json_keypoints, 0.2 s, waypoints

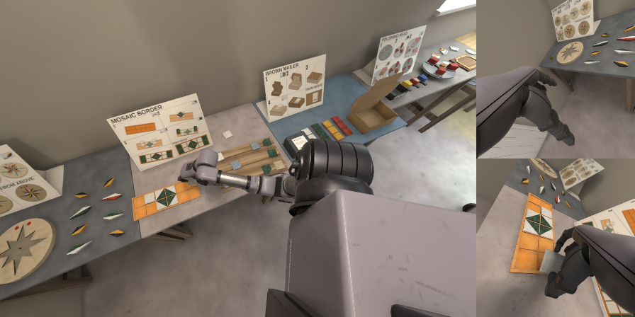R 454 -323 63, 0 -1 -100, 99 14 0, 26, tips 14 18 109, 23 73 110, 5 45 64, -12 43 57, -28 40 52. L 563 266 289, 0 0 -100, -100 0 0, 72, tips 15 12 123, 26 -105 125, 5 -44 74, -11 -40 66, -27 -38 60. Base. Head -78 61. Camera 173 -64 848, 10 -47 -88, -98 -20 0
{"right": {"points": [454.0, -322.6, 183.1, 431.4, -326.6, 63.0, 477.4, -319.9, 63.1], "thumb": [14.5, 17.8, 108.8], "index": [23.3, 73.4, 110.3], "middle": [5.0, 45.1, 63.7], "ring": [-11.8, 43.1, 56.6], "little": [-27.6, 39.8, 51.9]}, "left": {"points": [562.7, 266.2, 408.9, 517.0, 266.3, 288.9, 608.6, 266.4, 289.0], "thumb": [15.0, 12.3, 123.0], "index": [25.9, -105.2, 124.5], "middle": [5.0, -43.5, 74.3], "ring": [-11.3, -40.0, 66.1], "little": [-27.0, -37.6, 60.0]}, "base": [0.0, 0.0, 0.000], "head": [-1.369, 1.067]}

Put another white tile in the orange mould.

{"right": {"points": [490.3, -305.6, 183.0, 476.6, -310.2, 62.9, 506.5, -300.7, 63.2], "thumb": [15.9, 29.2, 105.8], "index": [22.3, 62.0, 105.7], "middle": [5.0, 44.9, 64.6], "ring": [-11.6, 42.5, 56.8], "little": [-27.3, 39.1, 53.4]}, "left": {"points": [562.8, 266.5, 409.0, 517.0, 266.5, 289.1, 608.6, 266.4, 289.0], "thumb": [15.0, 12.0, 123.1], "index": [25.9, -105.4, 124.4], "middle": [5.0, -43.8, 74.6], "ring": [-11.2, -40.2, 66.5], "little": [-26.7, -37.7, 59.9]}, "base": [-0.1, 0.0, 0.000], "head": [-1.367, 1.067]}
